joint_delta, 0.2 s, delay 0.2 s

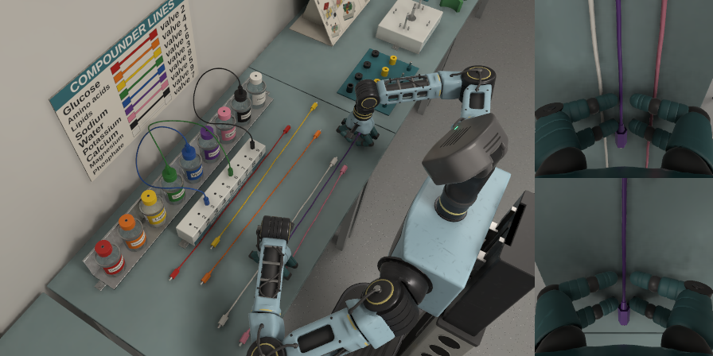R joints 38 82 -51 118 78 -81 34, 385 -358 -8, 0 0 -100, 100 1 0, 13, tips 19 -14 109, 19 14 109, -19 14 109, -19 -14 109. L joints 51 51 -65 122 66 -96 64, 383 168 -8, 1 0 -100, -100 1 -1, 12, tips 19 14 108, 19 -14 108, -19 -14 108, -19 13 108. Torso joints 663. Base. Camera 109 665 1281, 29 -48 -83, -85 -53 1

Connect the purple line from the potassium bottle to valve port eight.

R499497499497498500499489t500506500i500495500m500495500r500505500 L499498498496499500499490t500494500i500506500m500506500r500496501 B500500500
